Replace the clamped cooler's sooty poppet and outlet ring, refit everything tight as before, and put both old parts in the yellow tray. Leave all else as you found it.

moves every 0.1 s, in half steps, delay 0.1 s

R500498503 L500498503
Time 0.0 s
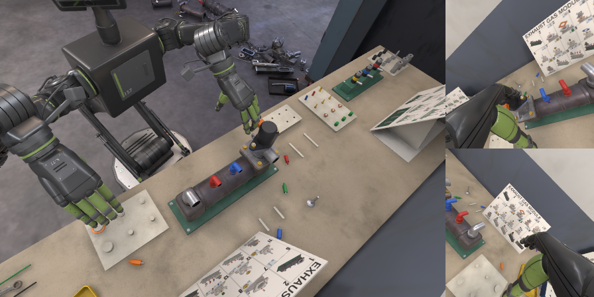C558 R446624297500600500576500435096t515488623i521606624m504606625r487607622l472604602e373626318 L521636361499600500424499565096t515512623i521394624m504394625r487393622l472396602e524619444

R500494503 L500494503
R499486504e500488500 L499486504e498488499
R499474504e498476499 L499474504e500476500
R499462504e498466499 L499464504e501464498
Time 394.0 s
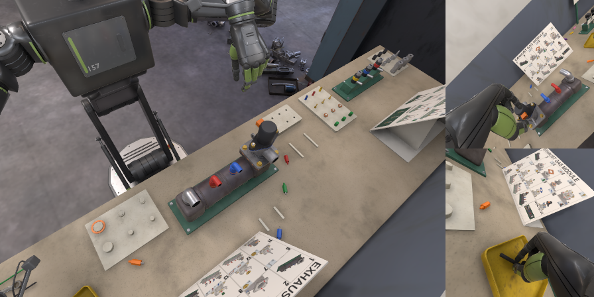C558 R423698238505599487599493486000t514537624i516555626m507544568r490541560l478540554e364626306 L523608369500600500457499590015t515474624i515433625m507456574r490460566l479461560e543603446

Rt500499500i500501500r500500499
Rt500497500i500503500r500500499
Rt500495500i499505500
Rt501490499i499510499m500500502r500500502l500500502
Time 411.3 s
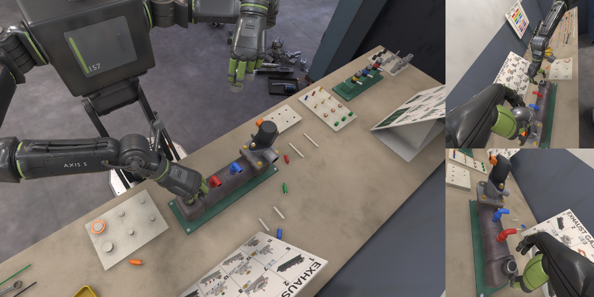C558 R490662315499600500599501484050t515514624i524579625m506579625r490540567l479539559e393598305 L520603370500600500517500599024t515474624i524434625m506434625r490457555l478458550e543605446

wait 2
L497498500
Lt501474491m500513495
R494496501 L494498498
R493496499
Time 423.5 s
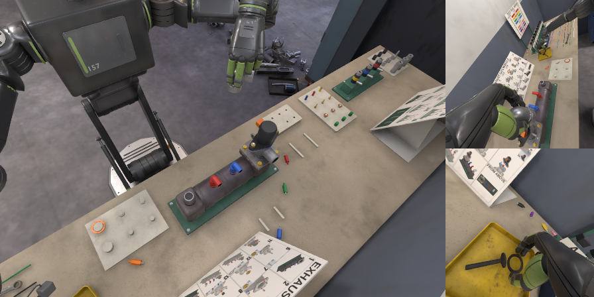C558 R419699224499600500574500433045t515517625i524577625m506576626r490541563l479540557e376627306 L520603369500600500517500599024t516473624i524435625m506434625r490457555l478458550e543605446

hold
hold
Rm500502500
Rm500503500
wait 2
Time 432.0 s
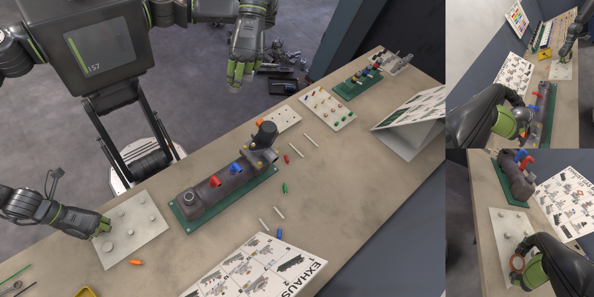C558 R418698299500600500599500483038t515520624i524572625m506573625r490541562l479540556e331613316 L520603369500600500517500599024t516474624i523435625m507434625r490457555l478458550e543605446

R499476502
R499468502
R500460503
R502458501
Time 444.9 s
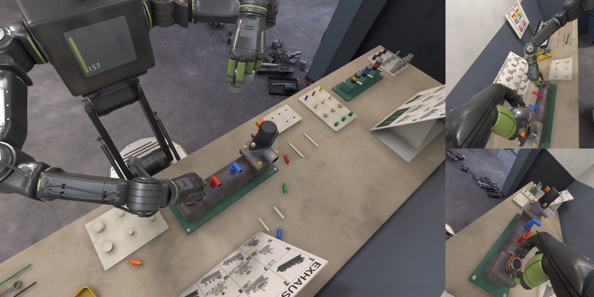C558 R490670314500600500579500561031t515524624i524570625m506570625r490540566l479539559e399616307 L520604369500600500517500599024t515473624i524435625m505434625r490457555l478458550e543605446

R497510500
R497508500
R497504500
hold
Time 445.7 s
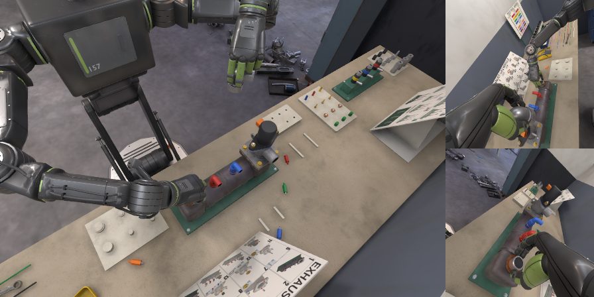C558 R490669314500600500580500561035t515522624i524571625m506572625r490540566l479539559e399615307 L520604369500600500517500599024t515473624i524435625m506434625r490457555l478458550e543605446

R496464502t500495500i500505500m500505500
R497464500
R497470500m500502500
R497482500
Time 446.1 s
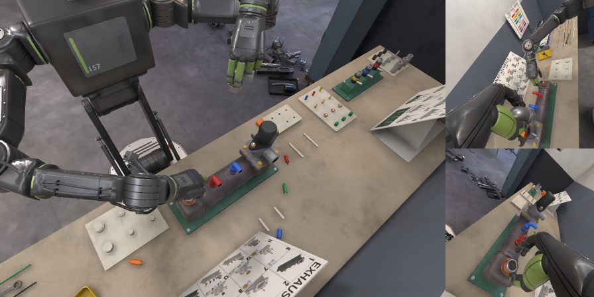C558 R490662314500600500580500561044t515518624i524576625m506576625r490540566l479539559e399612307 L520604369500600500517500599024t515473624i524435625m507434625r490457555l478458550e543605446

R497492500
hold
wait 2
R497480500
R494462498
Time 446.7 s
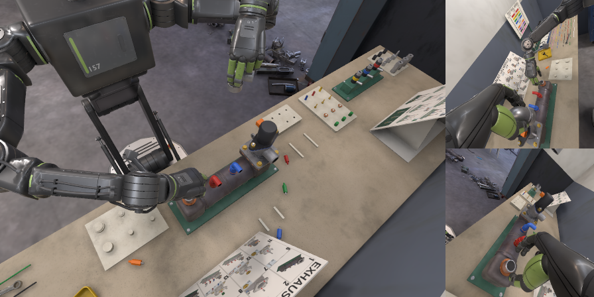C558 R490662314500600500580500561044t515517624i524576625m506576625r490540566l479539559e399612306 L520604369500600500517500599024t515473624i524435625m507434625r490457555l478458550e543605446

R480442489e489468494
R464432478e475462490
R445430463
R428440452
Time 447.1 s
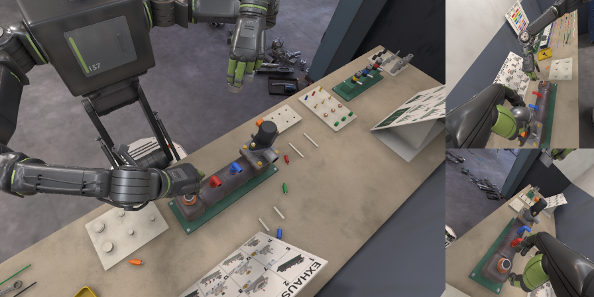C558 R485649310500600500579500561044t515517624i524576625m506576625r490540566l479539559e393604304 L520604369500600500517500599024t515473624i524435625m507434625r490457555l478458550e543605446

R419442447 Lt504474491
R418448452 L496498499
R422454463500498500500e445480494 L492502488500504500500
R429460473500500500500e448480497 L483508473500512500500
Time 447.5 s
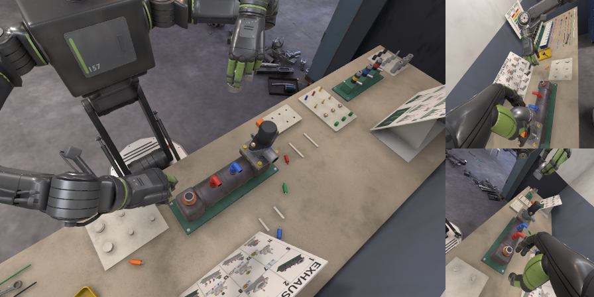C558 R470638300500600500580500560044t515517624i524576625m506576625r490540566l479539559e382602303 L520604369500600500517500599024t516473624i524435625m507434625r490457555l478458550e543605446

R441470483500514500500 L472514452500520500500
R451480491502528501500 L463522434500526500500
R453480495502534501500 L456524424500530500500
R453482498500536500500 L453526421500534500500
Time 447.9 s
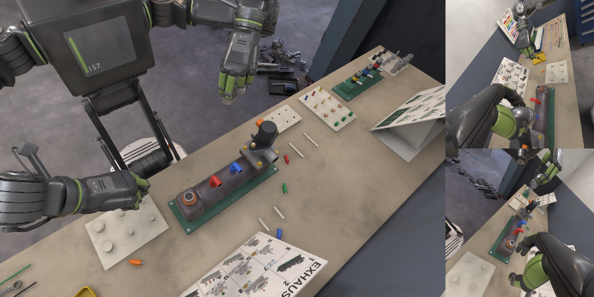C558 R457632296500600500585500552044t515517624i524576625m506576625r490540566l479539559e369598303 L515607359500600500530500595024t516473624i524435625m507434625r490457555l478458550e542607436

R453482503500536500500 L453526421498534499500
R452484505500536500500 L455528422498534499500
R452486508500536500500 L456526421498532499500
R453486511500536500500 L456528421498532499500
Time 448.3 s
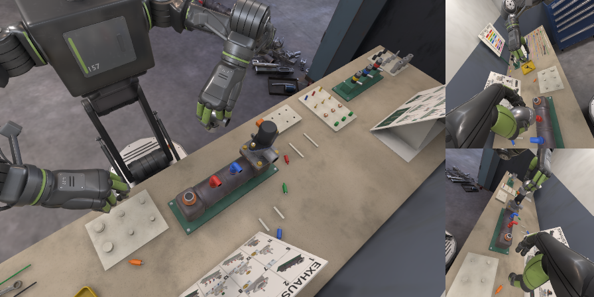C558 R445628296500600500597500524044t515517624i524576625m506576625r490540566l479539559e351597306 L503614339500600500556500583024t516473624i524435625m507434625r490457555l478458550e536610413

R453486511500536500500e444488522 L458530425500534500500
R453486511500536500500 L461532430500534500500
R452486512502536501500 L467540442498530499500
R453486513500534503500 L474548453498526499500
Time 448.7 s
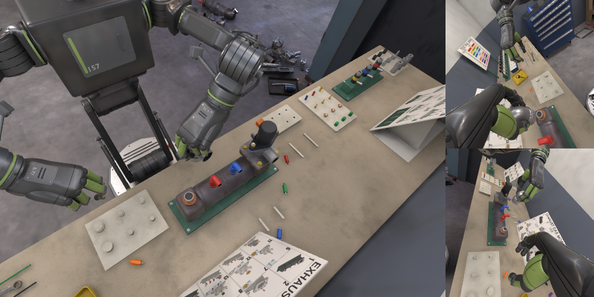C558 R436626298501600500600499500044t515517624i524576625m506576625r490540566l479539559e341595310 L495621324500600501573500568024t516473624i524435625m507434625r490457555l478458550e529611400

R462486513499530502500 L482554468498516499500
R471490510500524500500 L488556480e488522490
R484494507500514500500 L493560489
R496496505 L497558495499500502500
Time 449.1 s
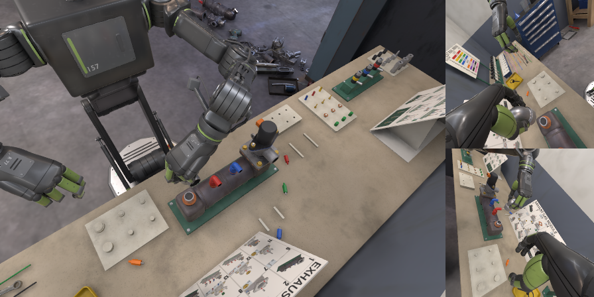C558 R427623300501600500597499475044t515517624i524576625m506576625r490540566l479539559e332595315 L490634315501600500581499558024t516473624i524435625m507434625r490457555l478458550e523616394

L498548499
L500532503
L499514504
hold
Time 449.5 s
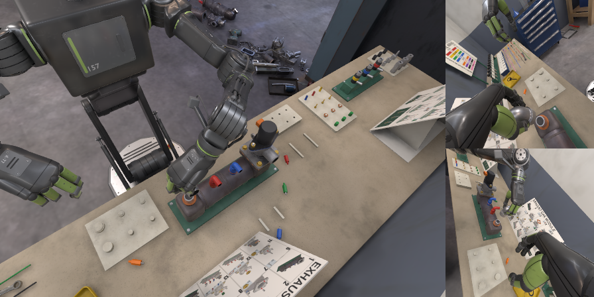C558 R427623300500600500597500475044t515517624i524576625m506576625r490540566l479539559e332595315 L490644314500600500581500558024t516473624i524435625m507434625r490457555l478458550e522621395

hold
hold
hold
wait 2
R503498505 L503496505
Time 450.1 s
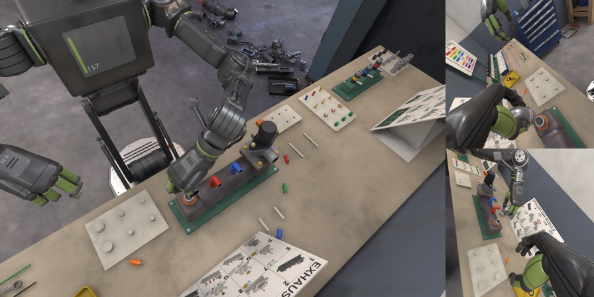C558 R427623300500600500597500475044t515517624i524576625m506576625r490540566l479539559e332595315 L490644314500600500581500558024t516473624i524435625m507434625r490457555l478458550e523621395

hold
L503496505
hold
hold
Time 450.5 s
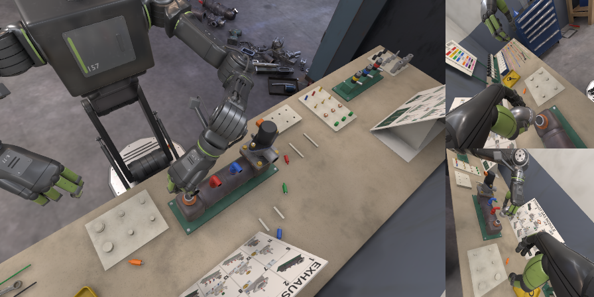C558 R427623300500600500597500475044t515517624i524576625m506576625r490540566l479539559e332595315 L491644314500600500581500558024t516473624i524435625m507434625r490457555l478458550e523621395

L500510503
L500524503
R502498504 L500536503
L500542503
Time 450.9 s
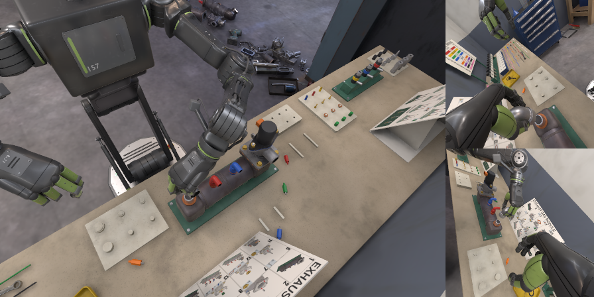C558 R427623300500600500597500475044t515517624i524576625m506576625r490540566l479539559e332595315 L491648314500600500581500558024t516473624i524435625m507434625r490457555l478458550e523624396

L500544503
L499540504
L499528504
L500518503
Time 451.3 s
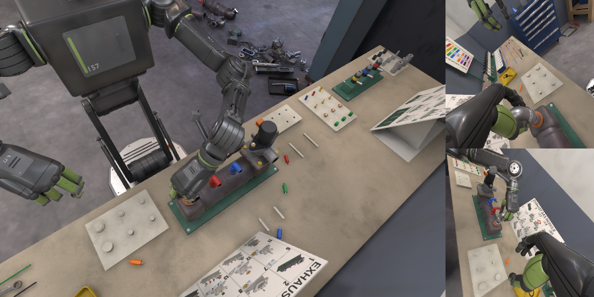C558 R427623300500600500597500475044t515517624i524576625m506576625r490540566l479539559e332595315 L490658314500600500581500558024t516473624i524435625m507434625r490457555l478458550e522629398

L500512503
L500510503
L500510503
L500508503
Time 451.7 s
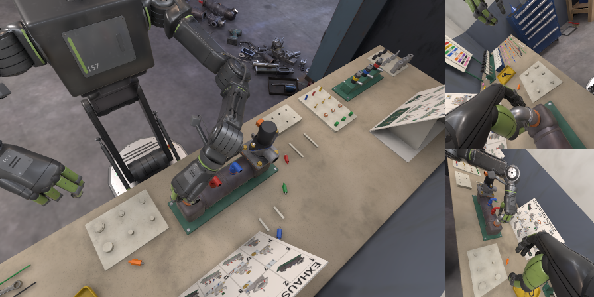C558 R427623300500600500597500475044t515517624i524576625m506576625r490540566l479539559e332595315 L491661314500600500581500558024t516473624i524435625m507434625r490457555l478458550e522630398

L499504504
hold
hold
hold
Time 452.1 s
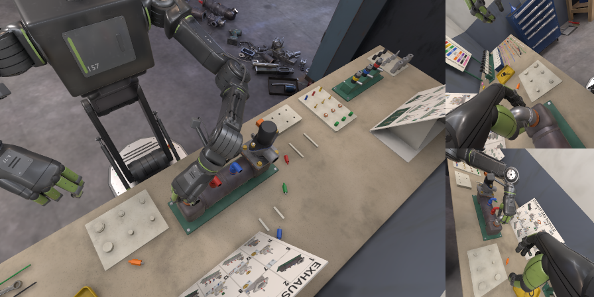C558 R427623300500600500597500475044t515517624i524576625m506576625r490540566l479539559e332595315 L490663314500600500581500558024t516473624i524435625m507434625r490457555l478458550e521631398

L500506503t504467487i497516495m498516494
L500514503t504465486i497517494m498517493
L500516503
L500512503
L500514503
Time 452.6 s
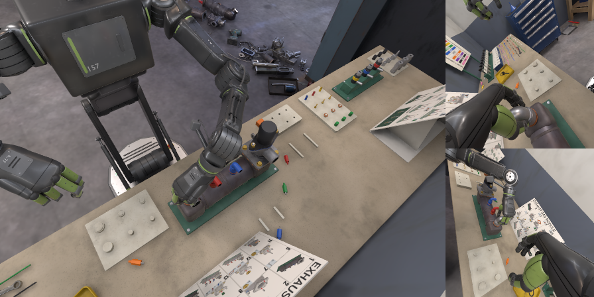C558 R427623301500600500597500475044t515517624i524576625m506576625r490540566l479539559e332595315 L490665314500600500581500558024t516473624i523434625m506435625r490457555l478458550e521632398

R500498503 L502520504
L502526504
L503532503
L503536503e499508502
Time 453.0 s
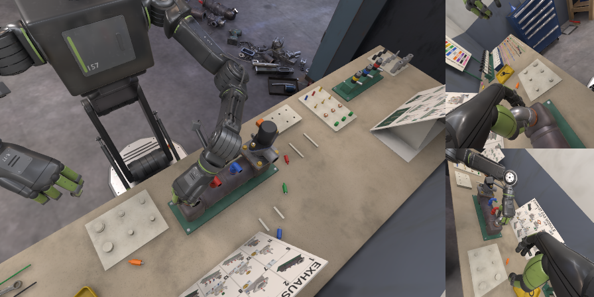C558 R427623301500600500597500475044t515517624i524576625m506576625r490540566l479539559e332595315 L490666314500600499581501558023t516473624i523435625m506435625r490457555l478458550e521633399

L503540503
L503540503
hold
hold
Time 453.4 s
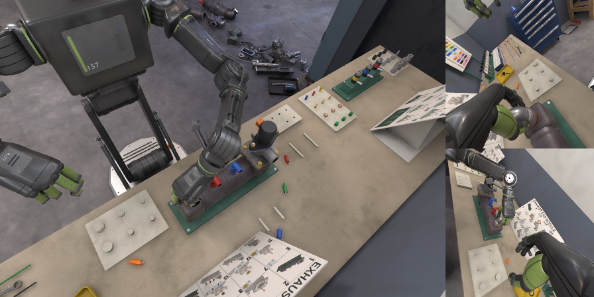C558 R427623301500600500597500475044t515517624i524576625m506576625r490540566l479539559e332595315 L490666314500600498581502558023t517474624i523436624m506436623r490457555l478458550e521632399

L505530504
L505522504
L505512504
L505504504
L505496504
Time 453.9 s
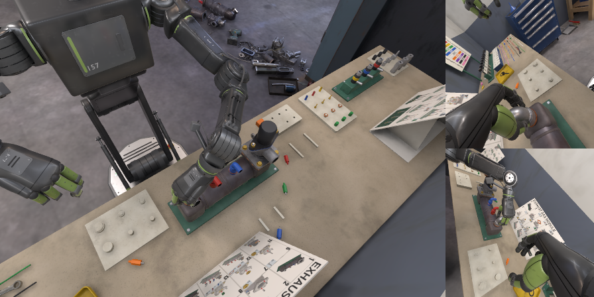C558 R427623301500600500597500475044t515517624i524576625m506576625r490540566l479539559e332595315 L490666314500600499581501558023t517474624i523436624m506436624r490457555l478458550e521632398

L503490503
hold
hold
hold
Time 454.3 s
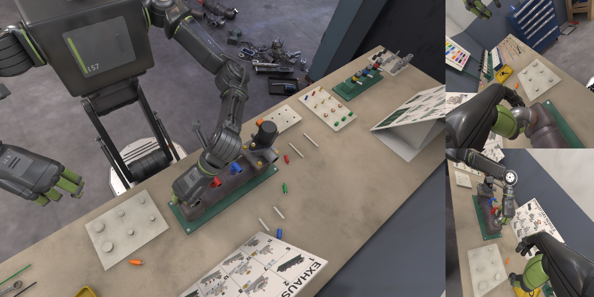C558 R427623300500600500597500475044t515517624i524576625m506576625r490540566l479539559e332595315 L490666314500600500581500558023t517474625i523435625m506436624r490457555l478458550e521632398

L502494504
L503498503t501473490i499513496m500512495
Lt500491498i500504499m500504499
Lt500501500i500499500m500499500
Lt500503500i499497500m500497500
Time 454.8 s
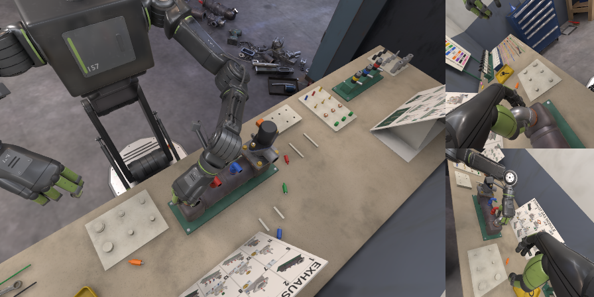C558 R427623301500600500597500475044t515517624i524576625m506576625r490540566l479539559e332595315 L490666314500600500581501558024t518474625i524435625m506435625r490457555l478458550e521632399

Lt500505500i499495500m500496500
Lt499516499i500483500m500483500r500502504l501502503
Lt498514499i500482500m500484500r500501503l500501503
Lt498509500i500490500m500490500r500502507l501502506
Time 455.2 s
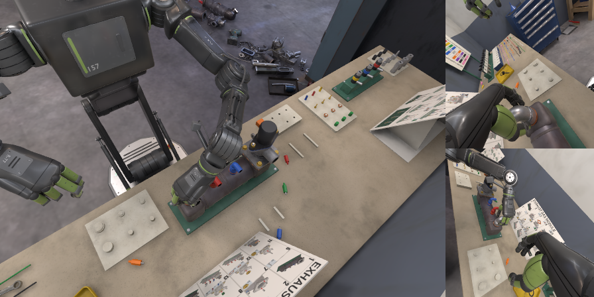C558 R427623300500600500597500475044t515517624i524576625m506576625r490540566l479539559e332595315 L491666314500600500581500558039t517481625i523427625m506428625r490458556l478458551e521632399

Lt498502500i500499500r500501504l500501503
Lt499499500l501502503
L499496504r500500502l501501503
L499482504r500500502
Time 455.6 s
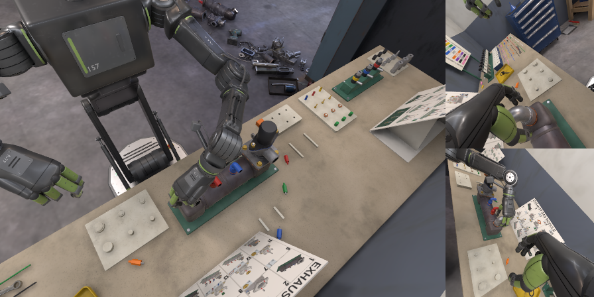C558 R427623301500600500597500475044t515517624i524576625m506576625r490540566l479539559e332595315 L491666314500600500581500558057t515489624i524417625m506418625r490460562l478461557e521632399

L500466503r500500502
L500448503r500500502l500500501
L500434503
L500428503
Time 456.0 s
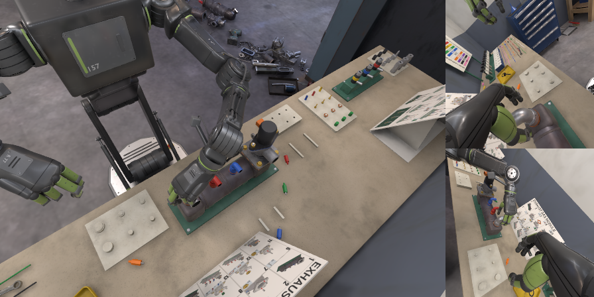C558 R427623301500600500597500475044t515517624i524576625m506576625r490540566l479539559e332595315 L490659314500600500581500558057t515489624i524418625m506418625r490460565l479461559e522629398

L500426503
L502416504
L504410508500498500500
L511422519500492500500e515454504
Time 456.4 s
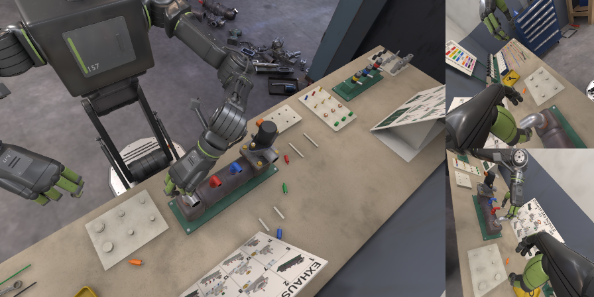C558 R427623300500600500597500475044t515517624i524576625m506576625r490540566l479539559e332595315 L491643314500600500581500558057t515489624i524418625m506418625r490460566l479461559e523621395

L518440532500484500500e525468523
L529458550500474500500e535492546
L536472560499468502500
L540480566499466502500
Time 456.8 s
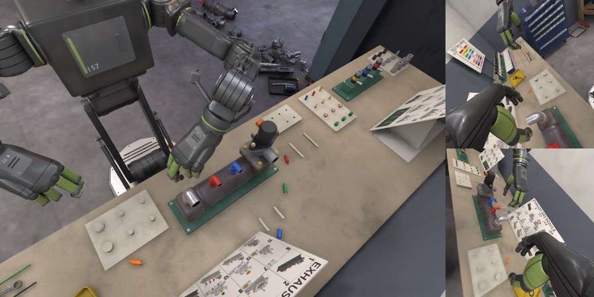C558 R427623300500600500597500475044t515517624i524576625m506576625r490540566l479539559e332595315 L494629321500600500574500567057t515489624i524418625m506418625r490460566l479461559e528615400

L540480566500466500500
L540480566502466501500
L538482564502466501500
L538482567500466500500
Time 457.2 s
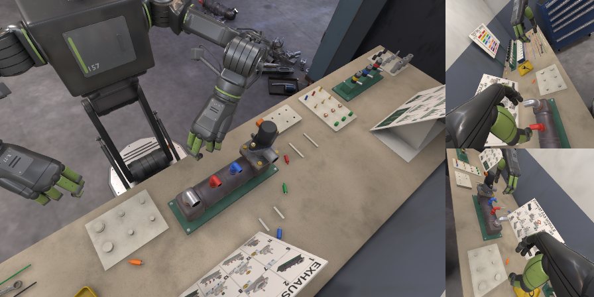C558 R427623301500600500597500475044t515517624i524576625m506576625r490540566l479539559e332595315 L504625336500600500551501586057t515489624i524418625m506418625r490460566l479461559e538615419

L538480567500466500500
L540480566500466500500
L540482566500468500500
L540482566502468501500
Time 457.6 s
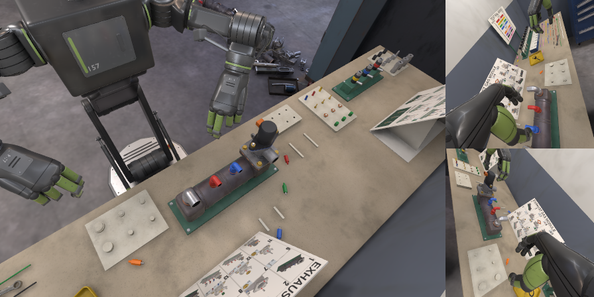C558 R427623301500600500597500475044t515517624i524576625m506576625r490540566l479539559e332595315 L513621350500600499527501596057t515489624i524418625m506418625r490460566l479461559e542614435

L538480567502466501500e508480573
L537480566500466500500
L535482562501468498500
L528484548501476498500
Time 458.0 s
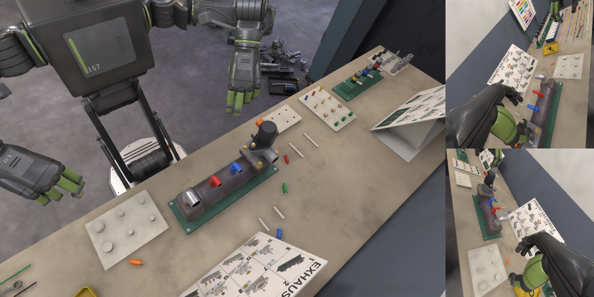C558 R428623301500600500597500475044t515517624i524576625m506576625r490540566l479539559e332596315 L521618363500600499505501600057t515489624i524418625m506418625r490460566l479461559e543611447

L520490532500484500500
L510494516500492500500
hold
hold
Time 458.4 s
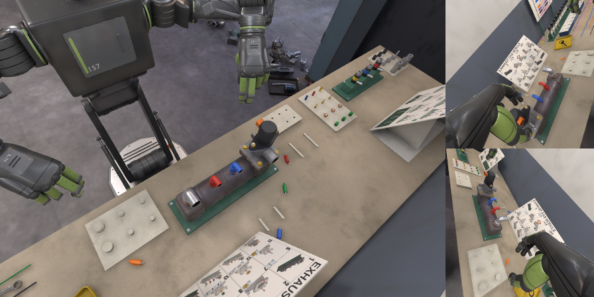C558 R428623301500600500597500475044t515517624i524576625m506576625r490540566l479539559e332596315 L525616370500600499491501600057t515489624i524418625m506418625r490460566l479461559e542609455

hold
hold
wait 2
L496500502
hold
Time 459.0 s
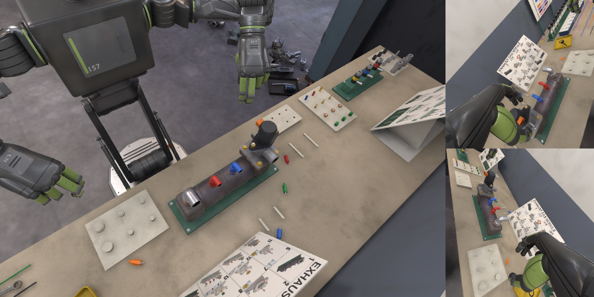C558 R428623301500600500597500475044t515517624i524576625m506576625r490540566l479539559e332596315 L525616370500600500491500600057t515489624i524418625m506418625r490460566l479461559e542609455

hold
hold
hold
hold
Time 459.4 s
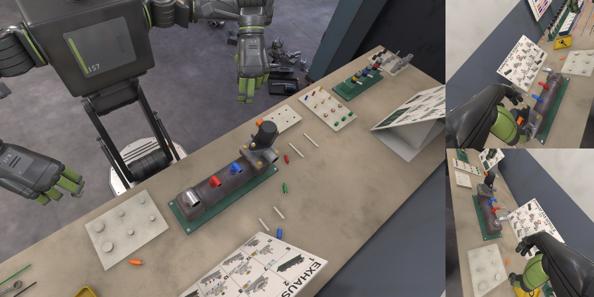C558 R428623301500600500597500475044t515517624i524576625m506576625r490540566l479539559e332596315 L525616370500600500491500600057t515489624i524418625m506418625r490460566l479461559e542609455

hold
hold
hold
hold
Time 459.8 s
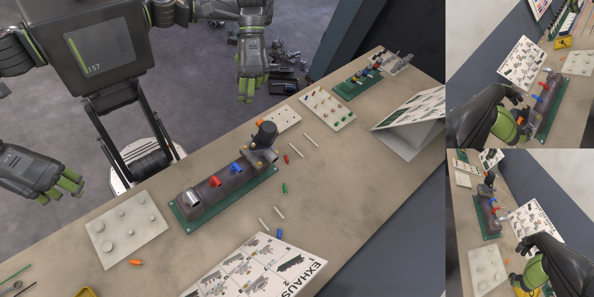C558 R428623301500600500597500475044t515517624i524576625m506576625r490540566l479539559e332596315 L525616370500600500491500600057t515489624i524418625m506418625r490460566l479461559e542609455

done
